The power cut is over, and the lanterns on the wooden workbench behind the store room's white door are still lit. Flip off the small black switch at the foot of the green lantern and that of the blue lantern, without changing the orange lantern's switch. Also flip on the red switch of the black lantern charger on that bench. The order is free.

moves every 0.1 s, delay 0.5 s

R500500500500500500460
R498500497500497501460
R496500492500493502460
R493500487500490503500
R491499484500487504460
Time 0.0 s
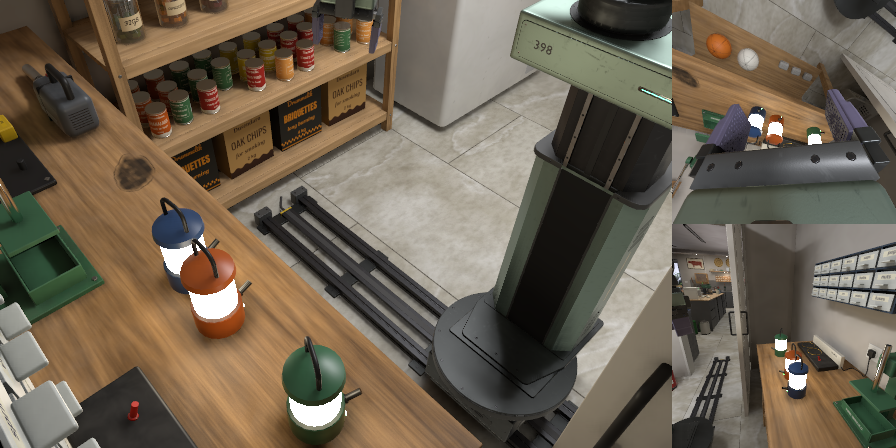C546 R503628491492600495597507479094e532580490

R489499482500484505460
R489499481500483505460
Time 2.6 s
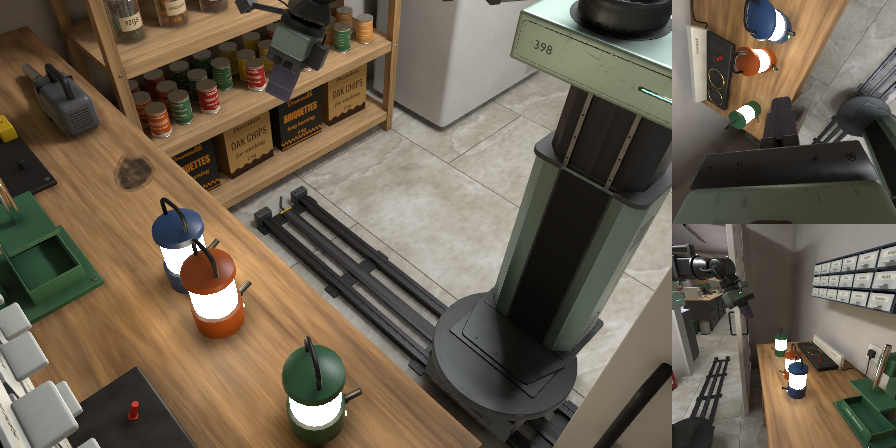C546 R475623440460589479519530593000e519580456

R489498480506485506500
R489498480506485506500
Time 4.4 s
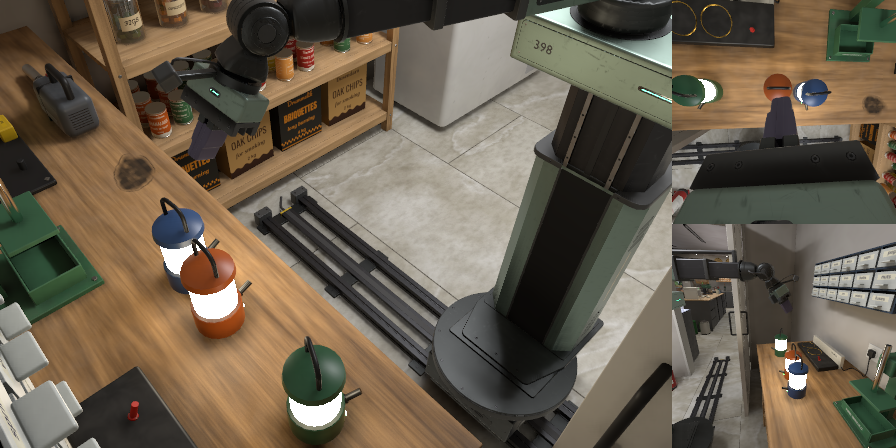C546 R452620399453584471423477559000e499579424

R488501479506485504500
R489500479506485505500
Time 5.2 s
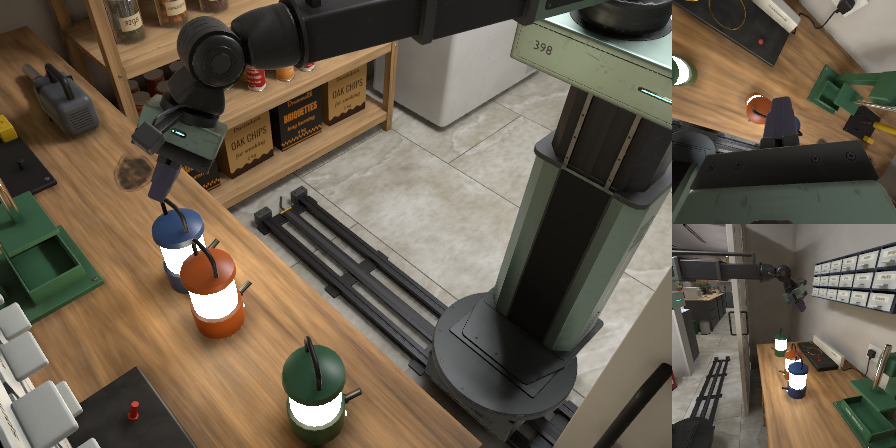C546 R442621380456584467410457510000e486580408

R488500479506485505500
R489500479506485505500
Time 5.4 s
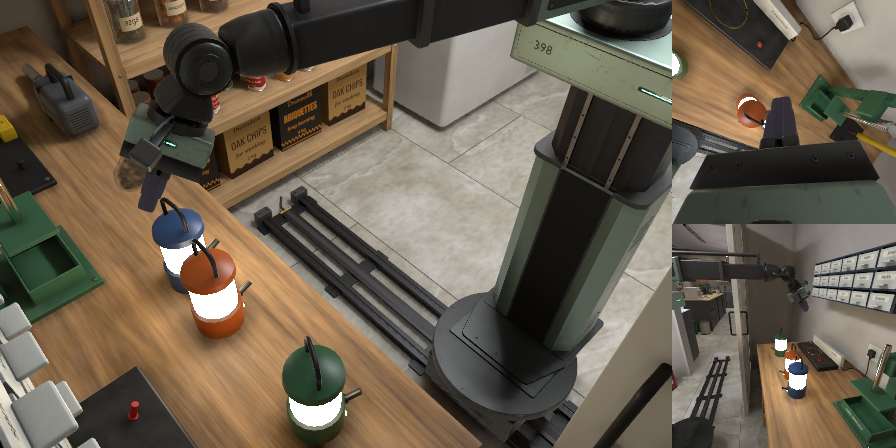C546 R440621376457584467411454500000e483580404

R489500480506485505500
R489500481506486505500
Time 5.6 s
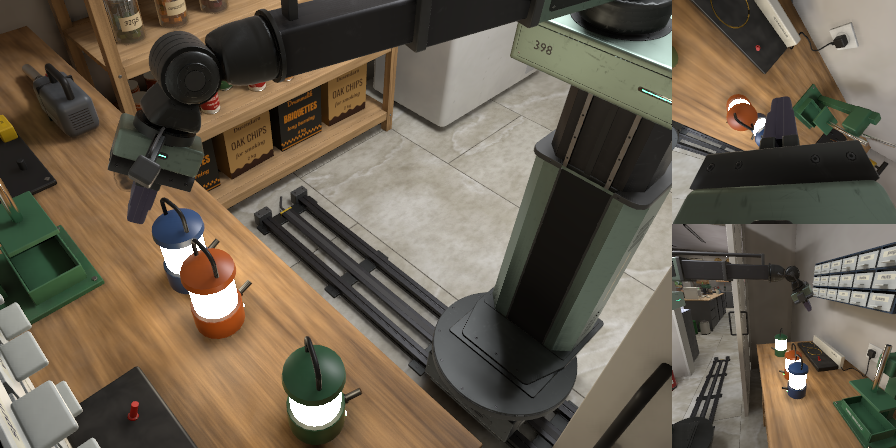C546 R437621370458584466415451483000e480580400

R490499484505488505500
R493499488504491504500
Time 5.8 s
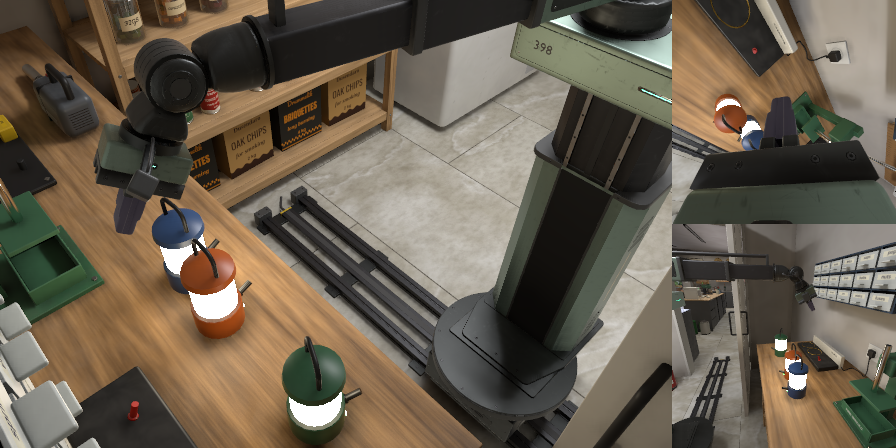C546 R434621366459584465419448471000e477580396

R496500492502494502500
hold
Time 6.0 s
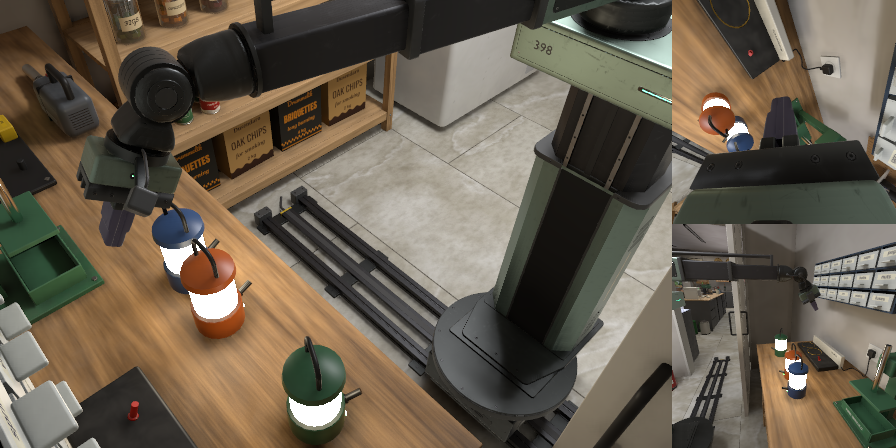C546 R432621361459584465426447459000e474580392

hold
hold
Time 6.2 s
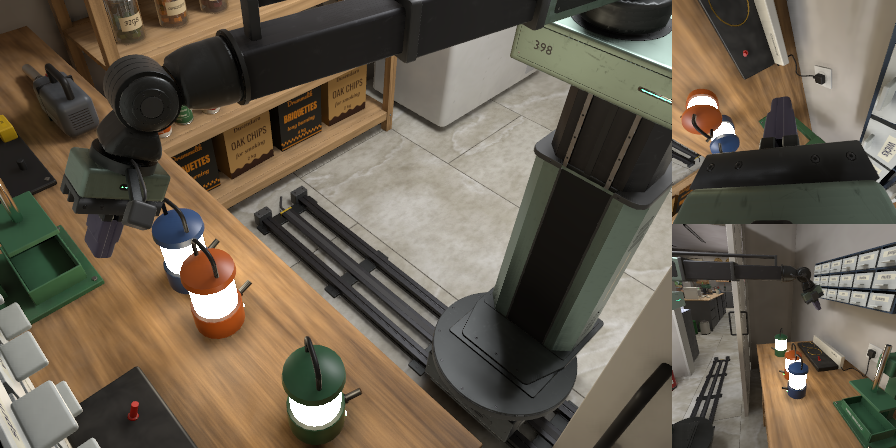C546 R429621357460584464433446449000e471580388

R500501500
R500504500
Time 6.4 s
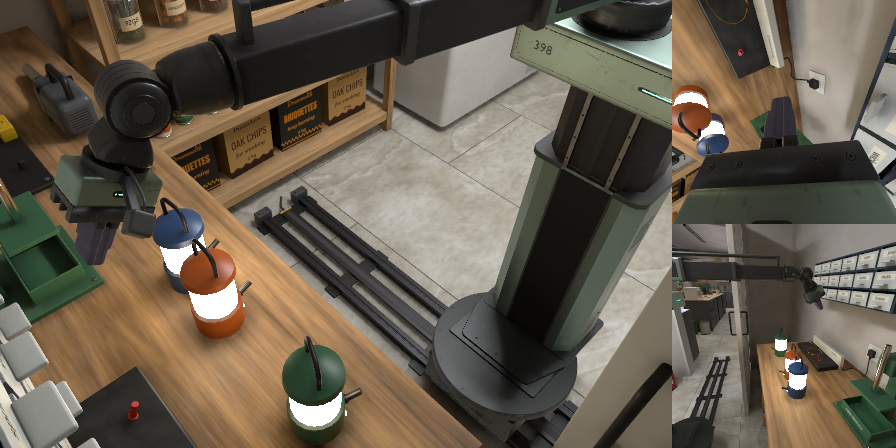C546 R428621355460584464437446444000e469580385

R500508500e500507500
R500512500e500511500
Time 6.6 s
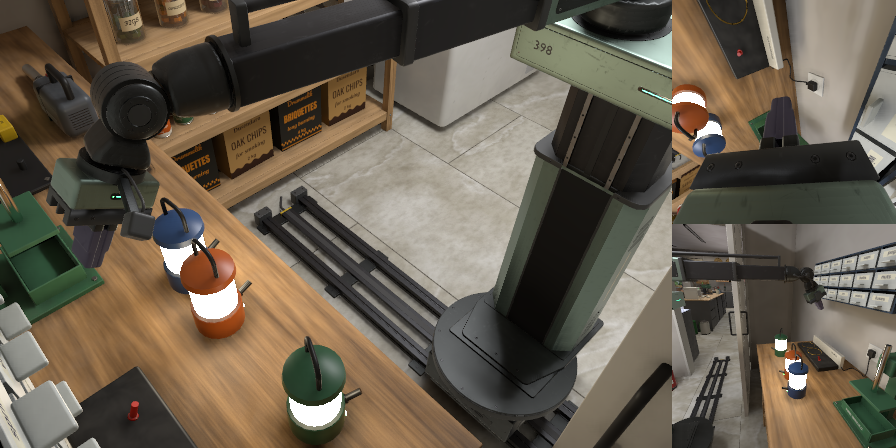C546 R428621354460584463438446443000e468580385

R500515500e500515500
R500519500e500518499
R500523500e499521499
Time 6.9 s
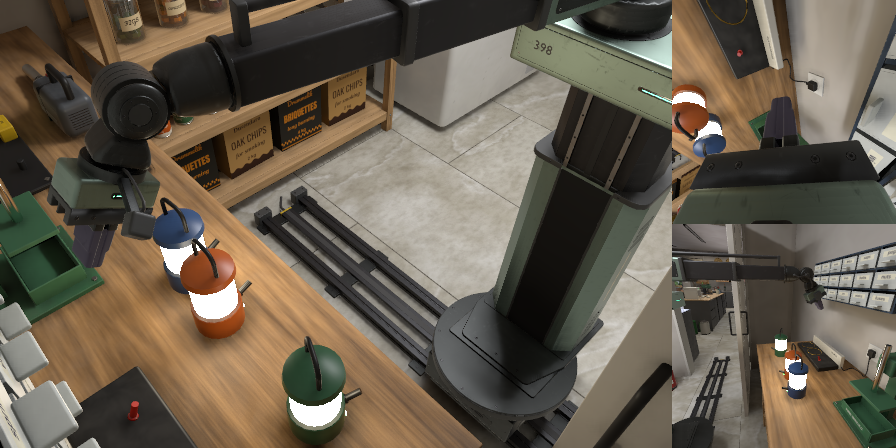C546 R428621354460584463438446443000e468580385

R500526500e498522498
R500529500e498521498
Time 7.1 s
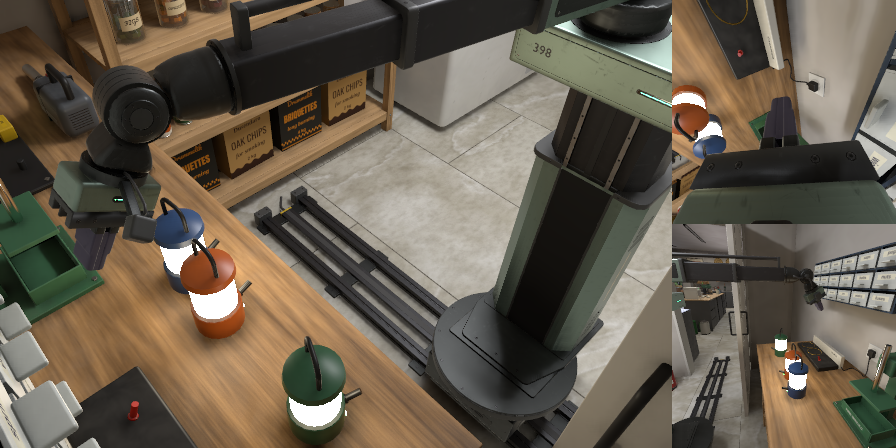C546 R428622354460584463438446443000e468582385

R500528500e498521498
R500526500e500521499
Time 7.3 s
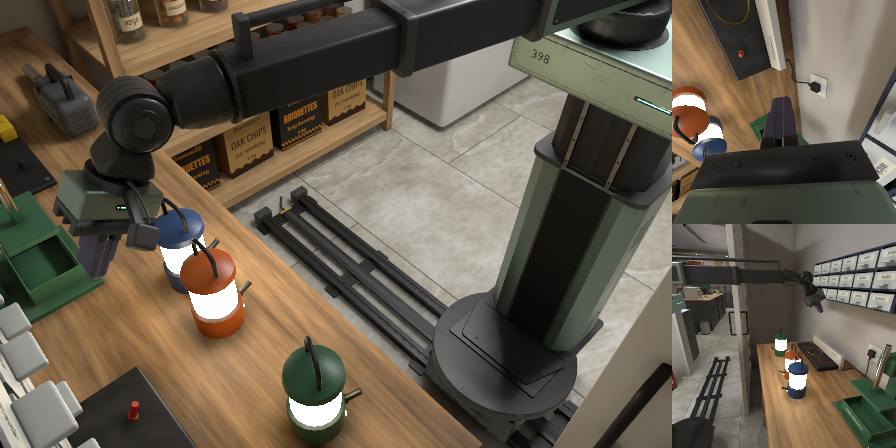C546 R428626354460584463438446443000e468585385

R500526500e500521500
R500526500e500521500
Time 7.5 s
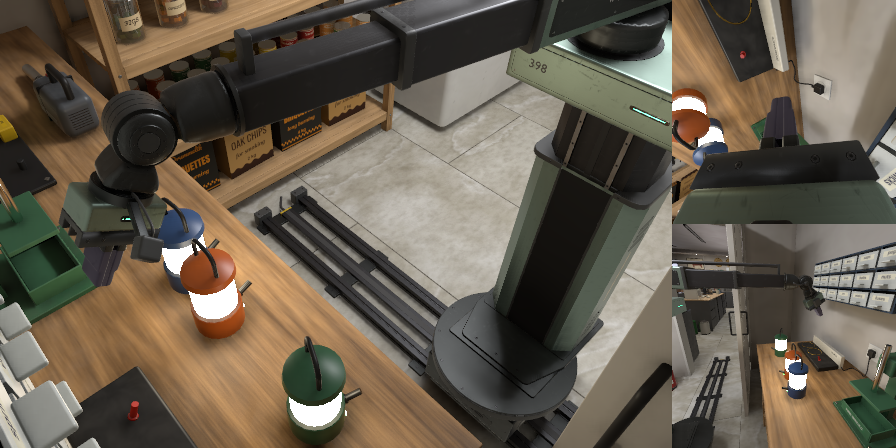C546 R428631354460584464438446443000e468590385

R500526500e500521500
R500526500e500521500
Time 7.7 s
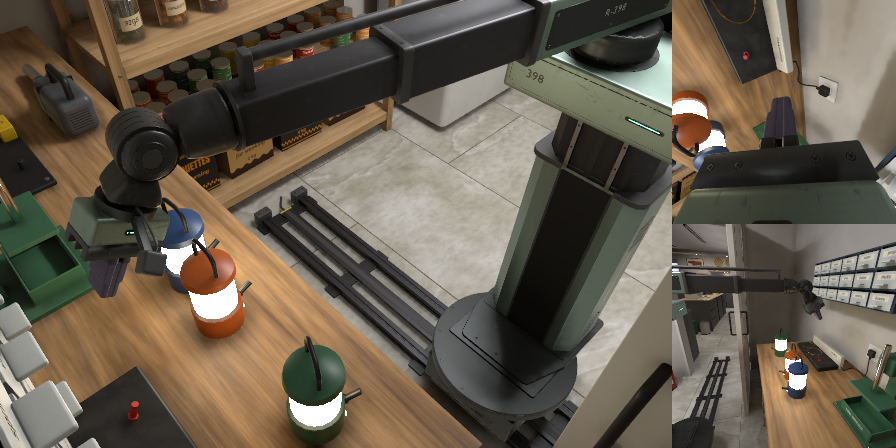C546 R428636354461585464437447443000e468595384

R500526500e500521499
R500526500e500521499
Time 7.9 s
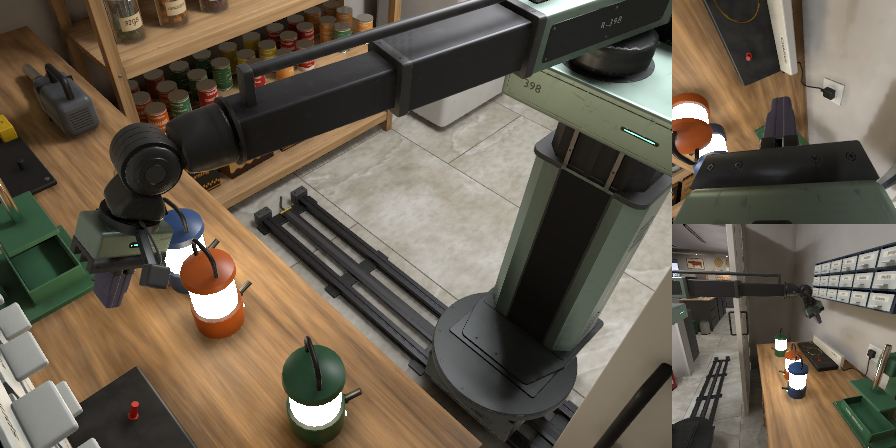C546 R428641354461585464437447442000e468600384

R500526500e500521499
R500526500e500521499
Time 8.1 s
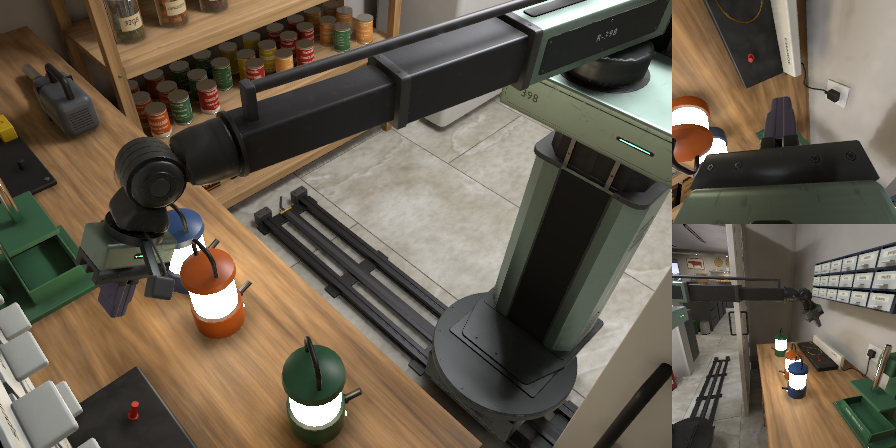C546 R428645354461585464437447443000e468605384

R500526500e500521499
R500526500e500521499
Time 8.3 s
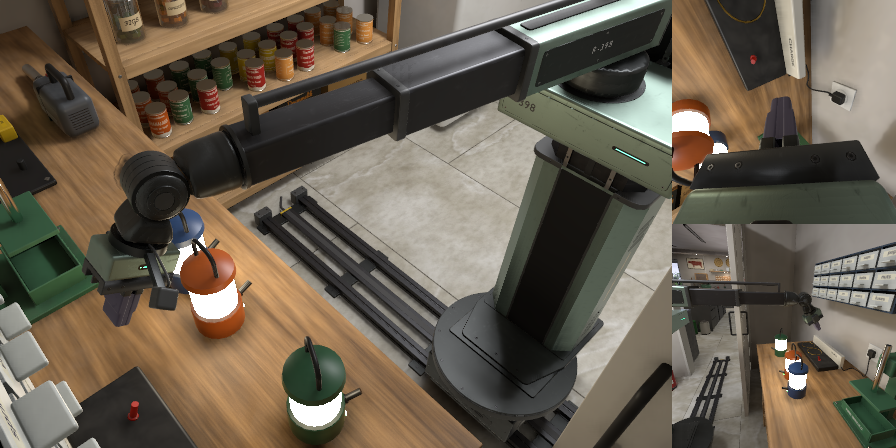C546 R428651354461585464437447443000e468610384

R500526500e500521499
R500526500e500521500
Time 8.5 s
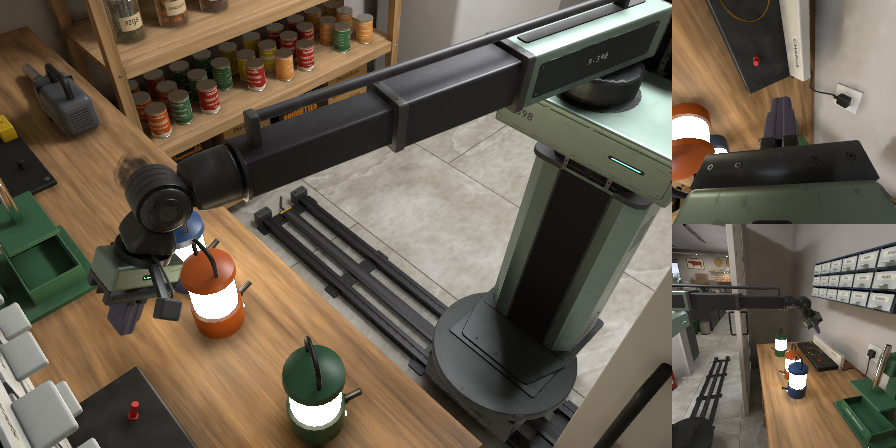C546 R428656354461585464437447443000e468615384

R500527500e499521499
R500526500e500521499
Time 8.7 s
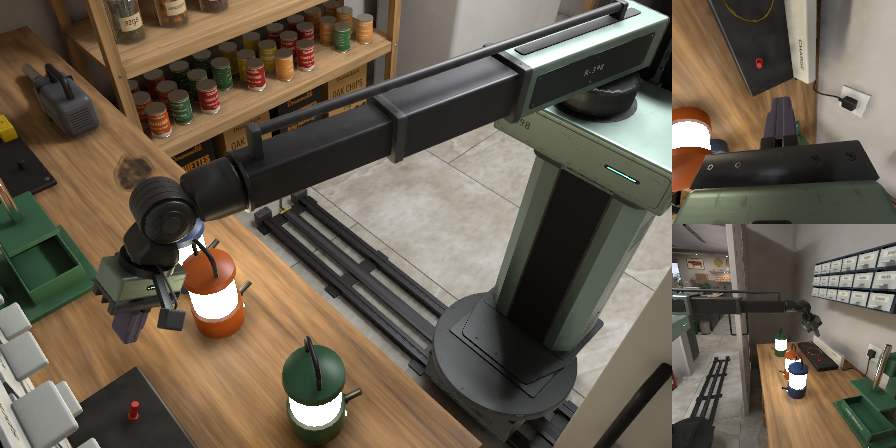C546 R428661354461585464437447443000e468620384

R500527500e500521499
R500527500e500521499
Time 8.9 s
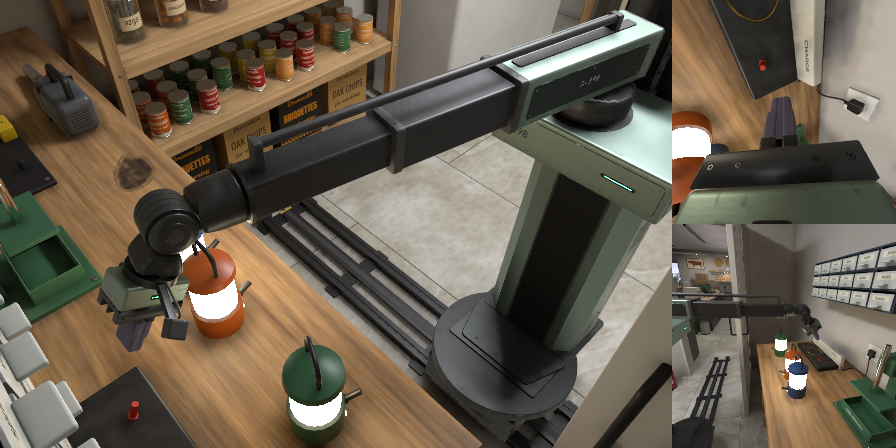C546 R428665354461585464437447443000e468625384

R500526500e500521500
R500526500e500521500
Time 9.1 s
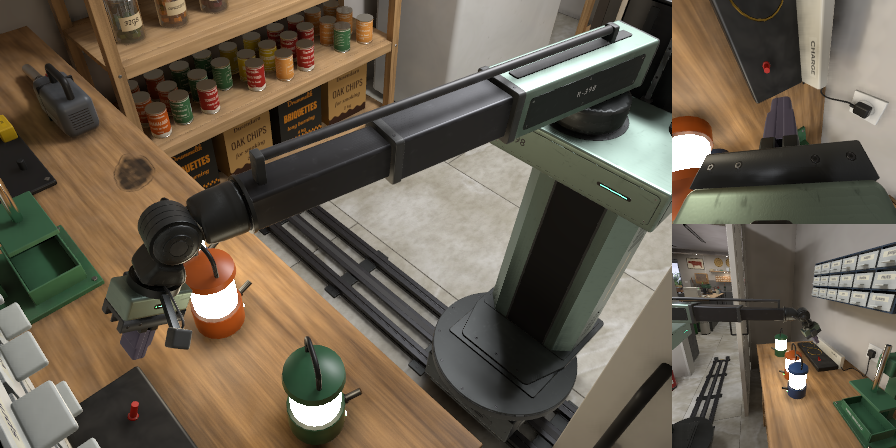C546 R428671354461585464437447443000e468630384

R500526500e500521500
R500526500e500521500
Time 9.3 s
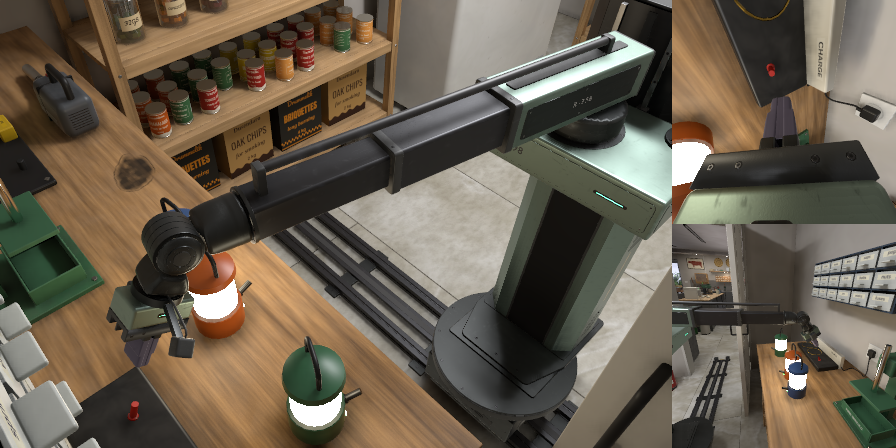C546 R428675354461585464437448442000e468635384

R500525500e500521500
R500523500e501521501
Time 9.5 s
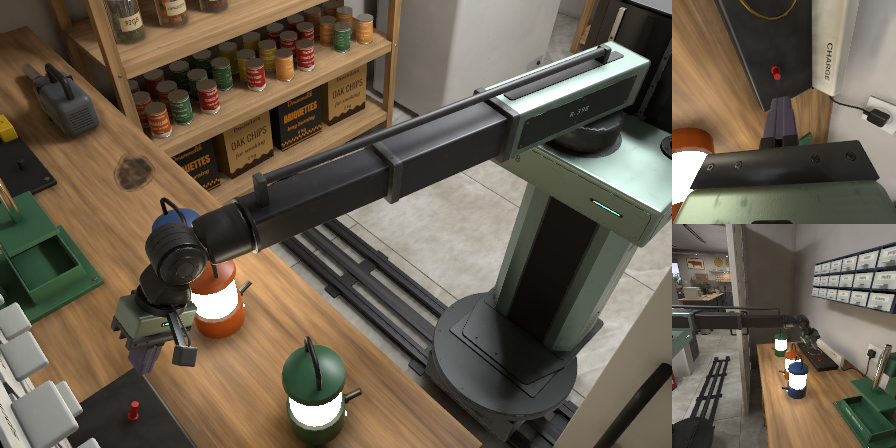C546 R428680354461585465437448442000e468640384

R500519500e502521502
R500514500e501515501
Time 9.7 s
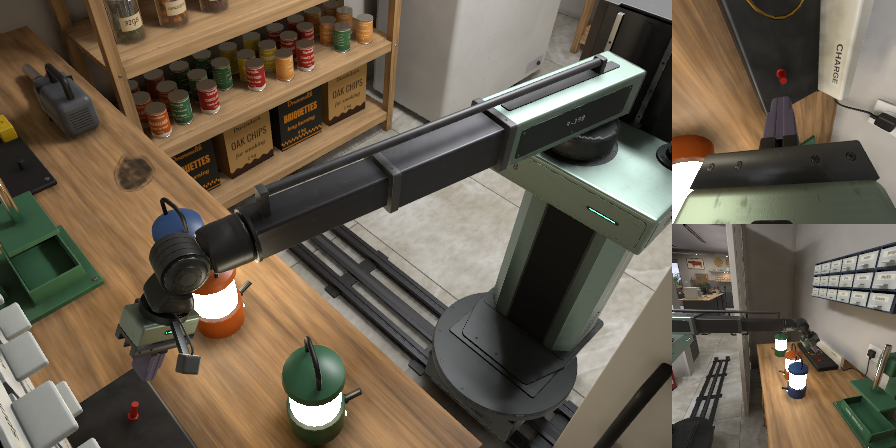C546 R428686354461585464437447443000e468645384

R500509500e501509500
R500504500
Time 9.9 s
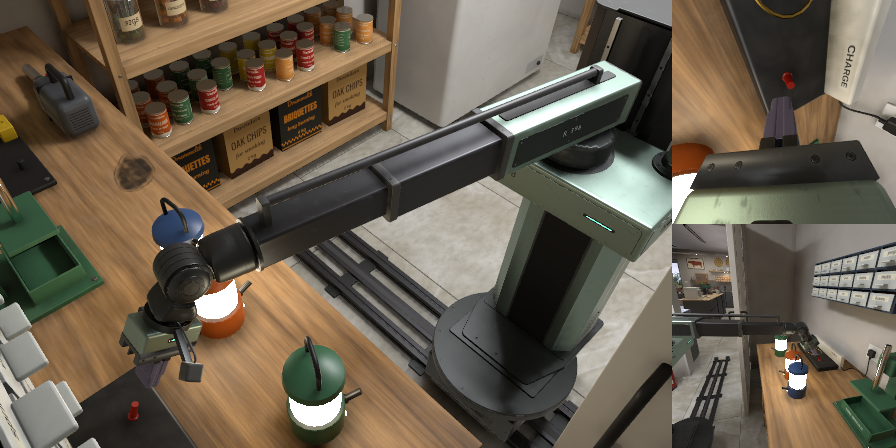C546 R428691354461585464437447443000e468650384

hold
hold
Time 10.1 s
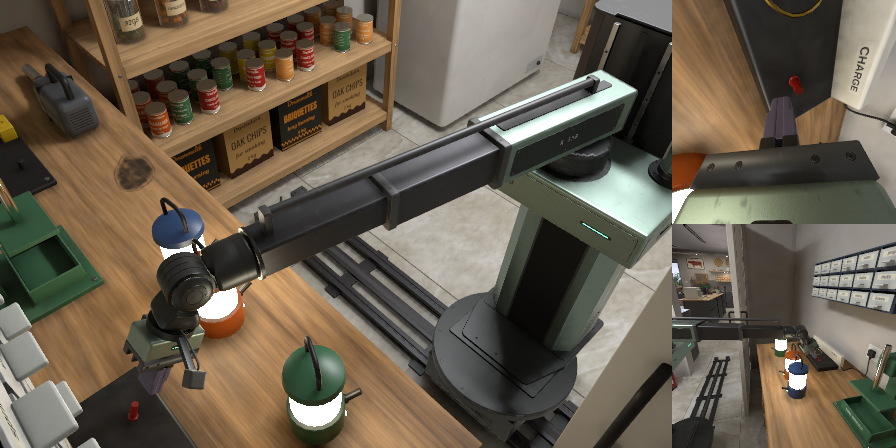C546 R428696354461585464438447443000e468655384

R499501493
R498501486
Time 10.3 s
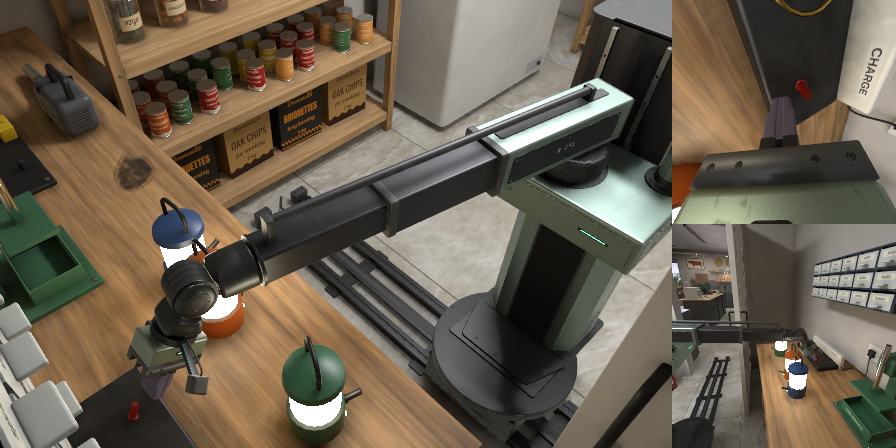C546 R428699354460584463438446443000e468658385

R495500487
R493499492
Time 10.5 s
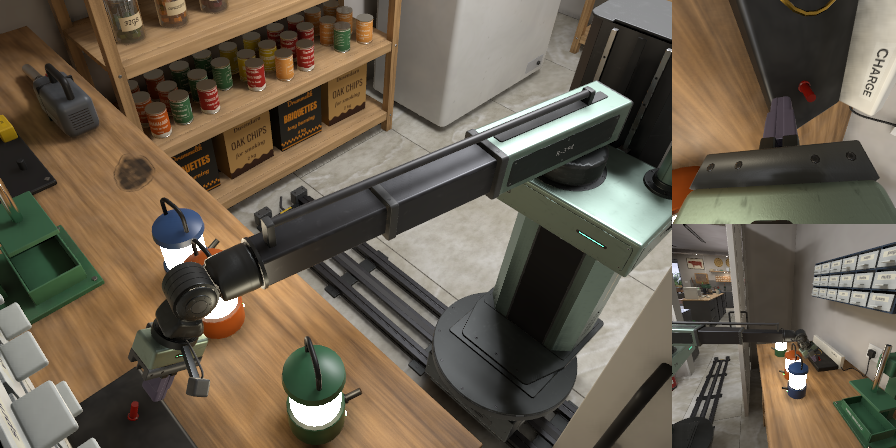C546 R428700354460584463438446443000e468659385

R492500494
R492500493
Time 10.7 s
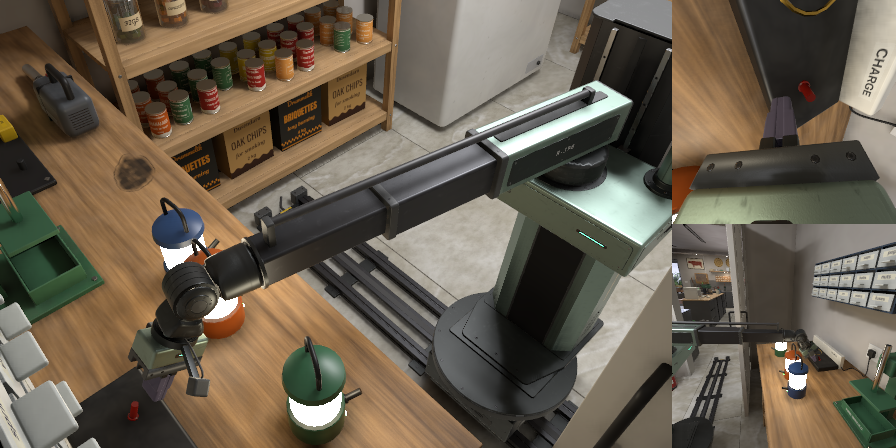C546 R428700354460584463438446443000e468659385

R491501492
R492501493
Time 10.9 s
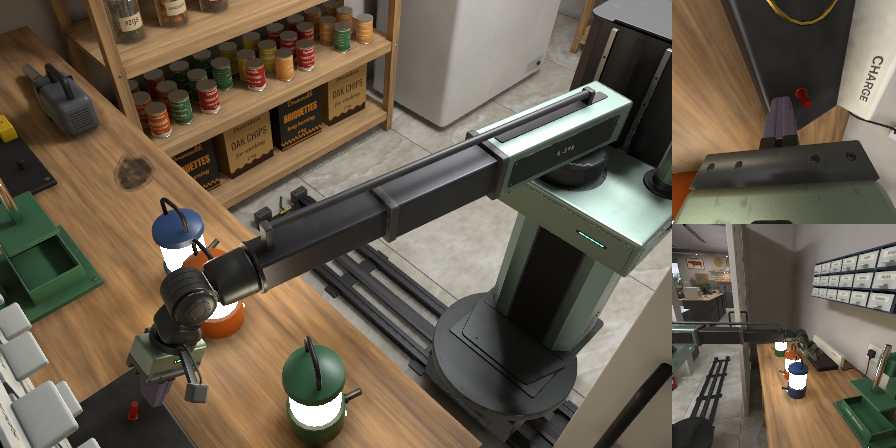C546 R427701352460584463438446443000e468660382

R496499497
R499499499500499500500
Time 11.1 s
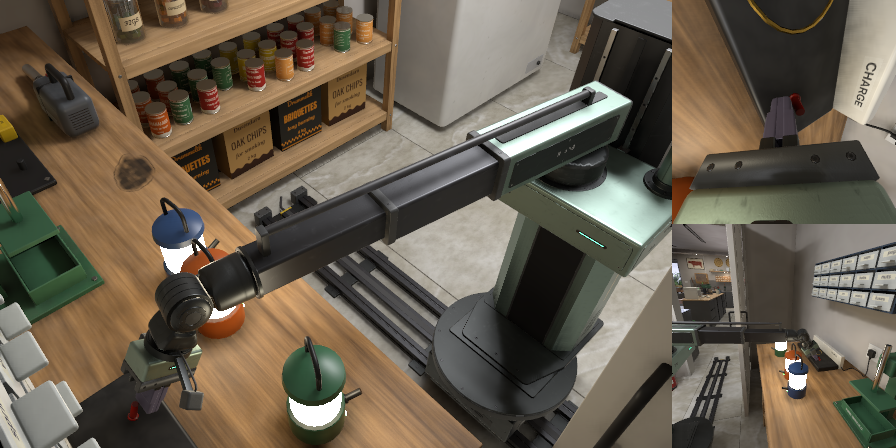C546 R426700349460584463438446443000e466659380

R499500499
hold
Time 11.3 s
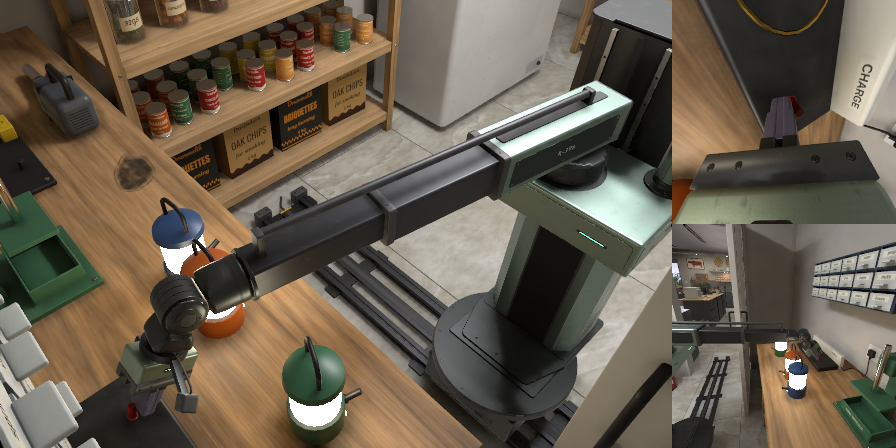C546 R424700348460584463438446443000e465660379

hold
R500497499e500497499
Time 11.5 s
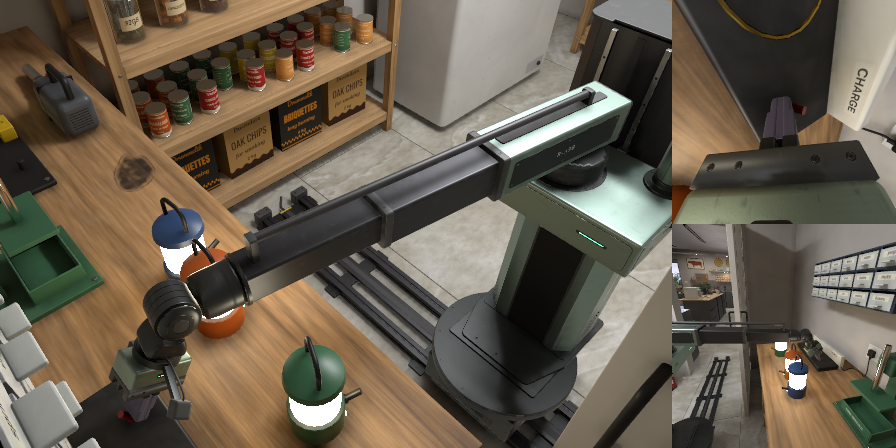C546 R423701346460584464438446443000e463660377

R500491499e500491499
R499485500e500484500
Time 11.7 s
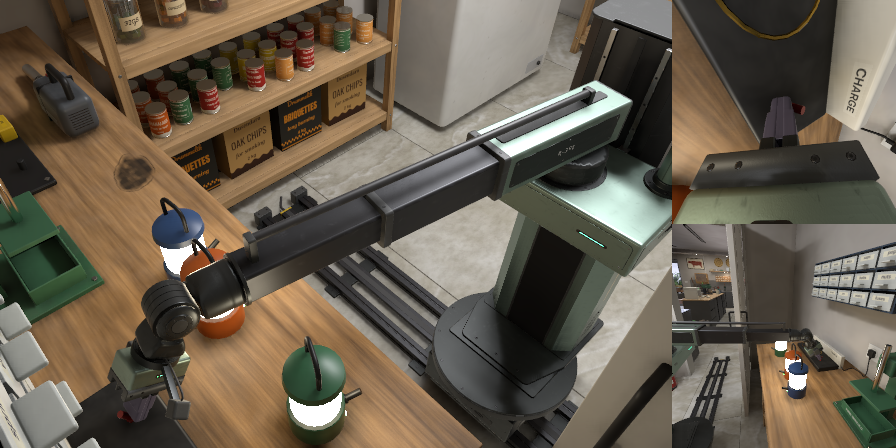C546 R422700346460584463438446443000e463659377

R500479501e501481501
R500474500e502479501
R500471500e503478502
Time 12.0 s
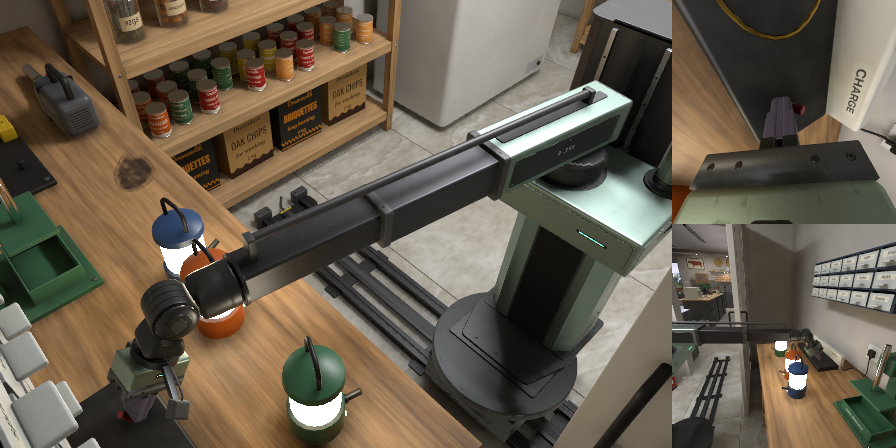C546 R422700346461584463438446442000e462659377

R500474500e502479501
R500474500e501479500
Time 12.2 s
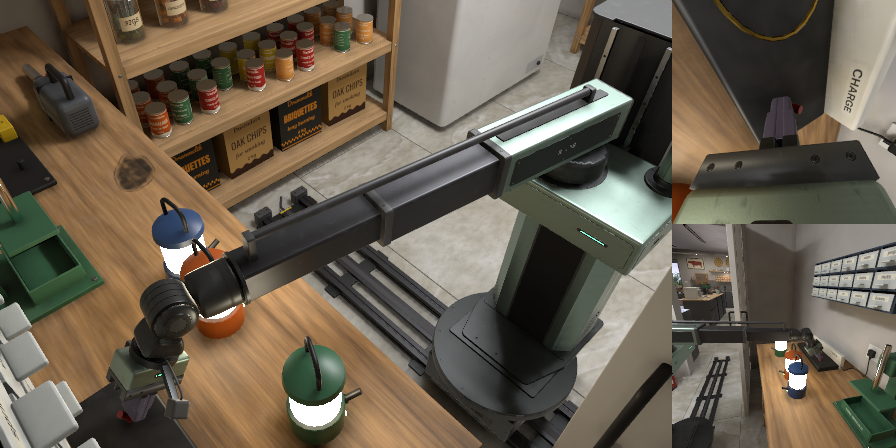C546 R422699345461584463438446443000e463658377

R500473500e501479500
R500474501e501479500
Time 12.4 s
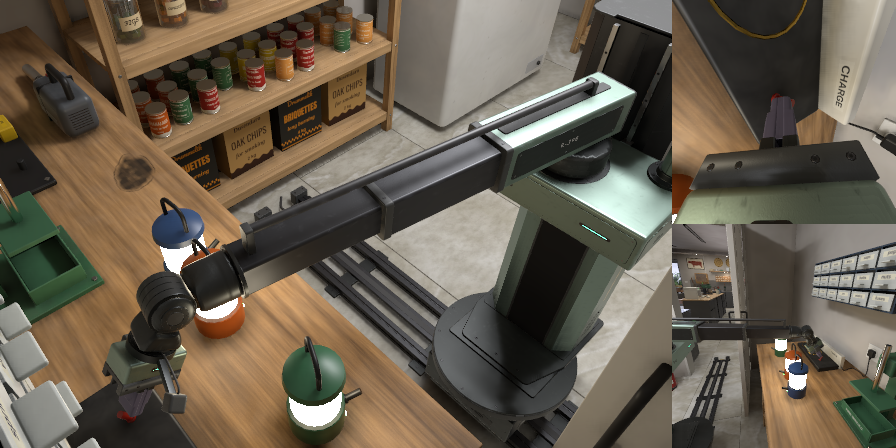C546 R422694346461584463438446443000e462653377

R500474500e501479500
R500475500e500479499
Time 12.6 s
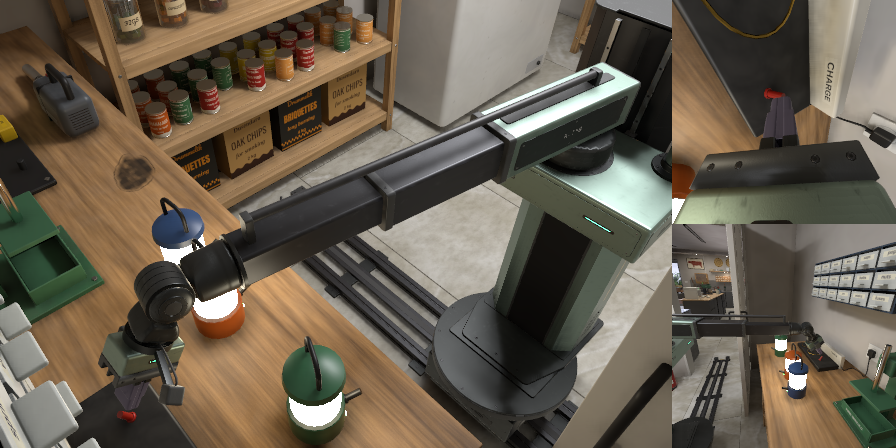C546 R422689346460583462439445443000e463648377

R500474500e501479500
R500474500e501479500
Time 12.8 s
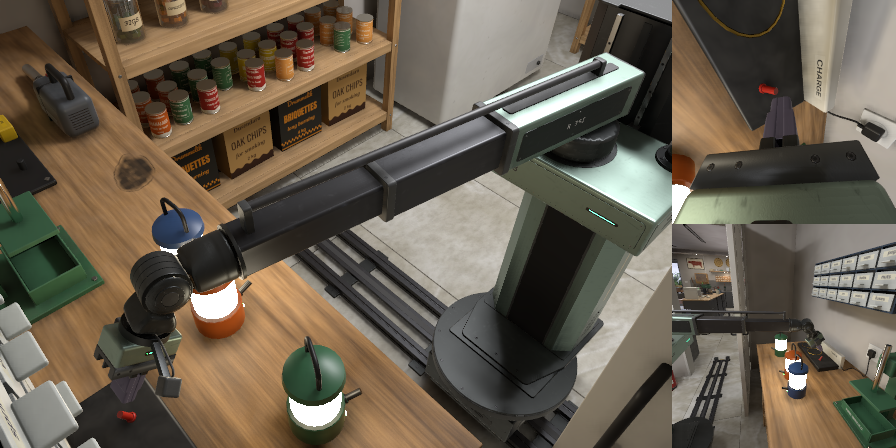C546 R422684346460583462439445443000e463643377

R500474500e501479500
R500475500e500479500
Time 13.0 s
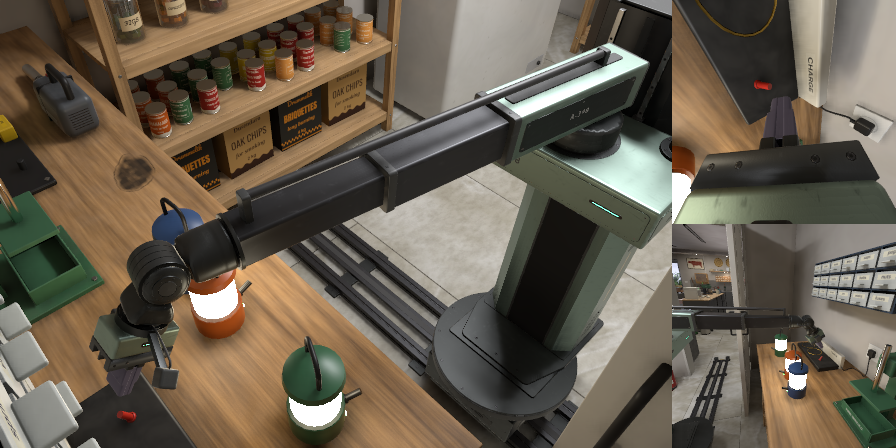C546 R422679346459583462439445443000e463638377

R500479500e499479498
R500485500e498483498
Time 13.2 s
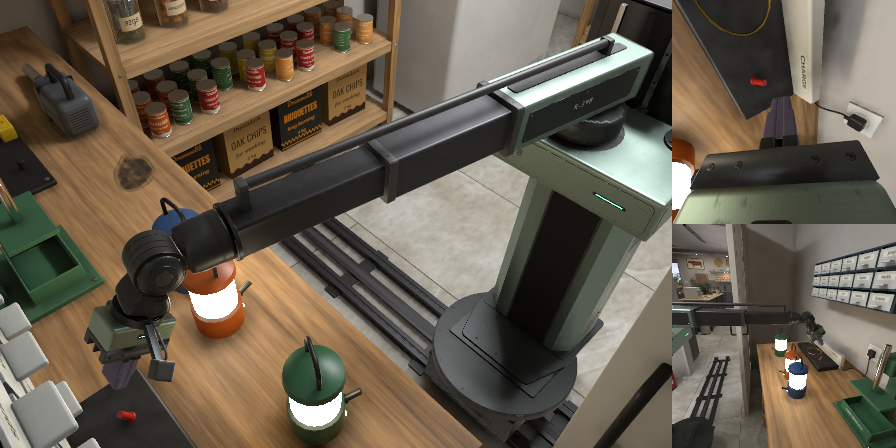C546 R422674346460583462439445443000e463633377

Re499493499
hold
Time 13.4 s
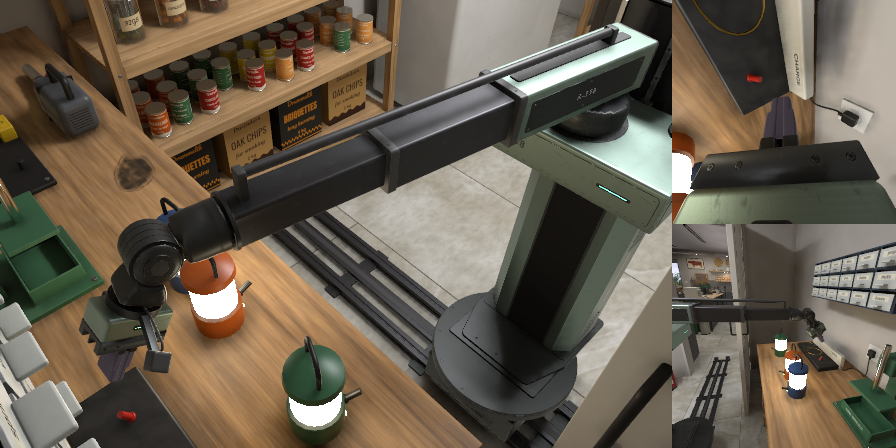C546 R422669346460583462439445443000e463628377

hold
R500500500
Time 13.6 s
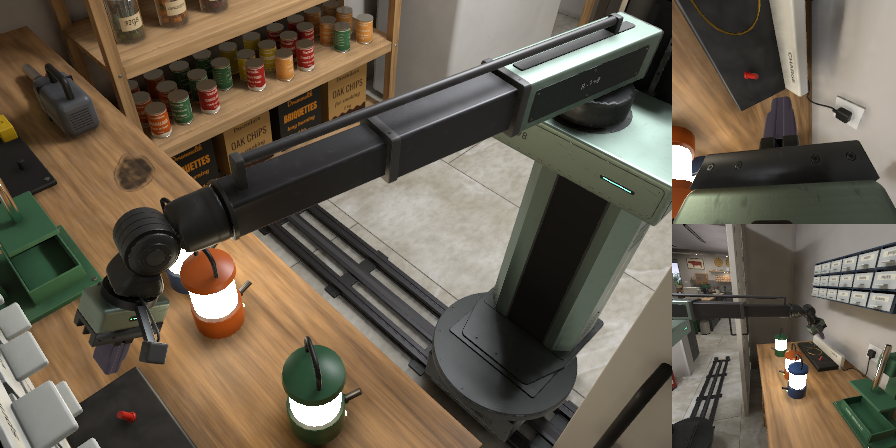C546 R422664346460583462439445443000e463623377

hold
R500499501
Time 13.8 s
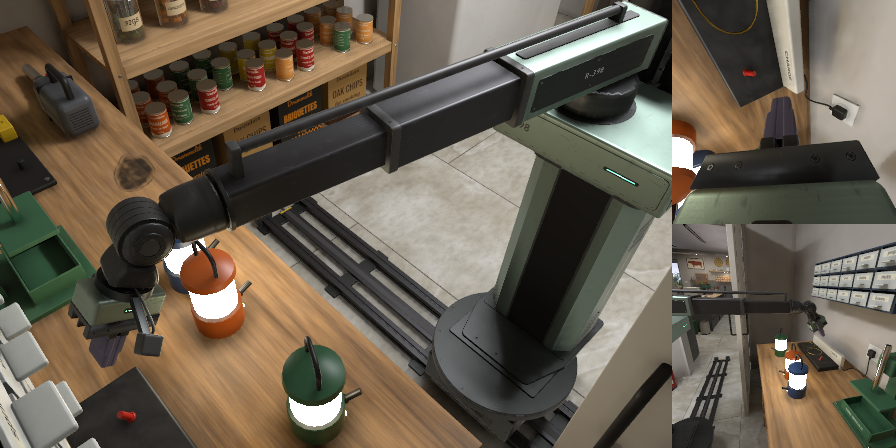C546 R422661346461584463438446443000e462619377

R502499510500500501500
R505498521499500502500
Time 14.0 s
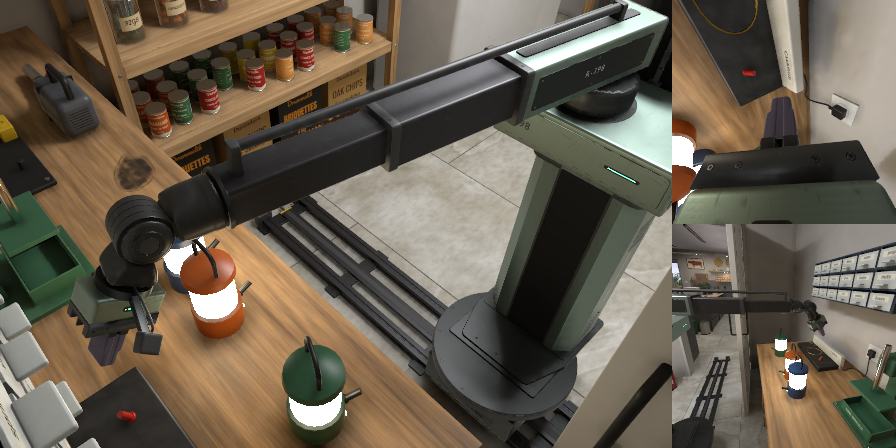C546 R422660346461584463438446443000e462619377

R508496534497500503500
R509495543496500503500
R510495548496500504500
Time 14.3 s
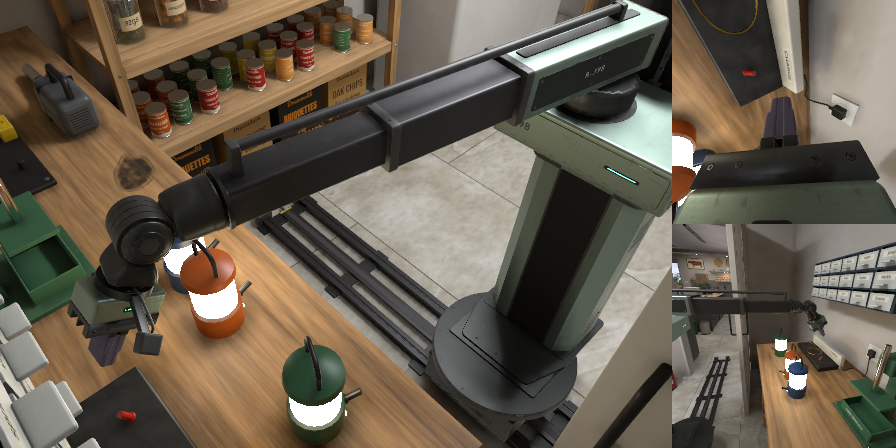C546 R422660346461584463438446443000e462619377

R511495549497500504500
R511495549497500504500
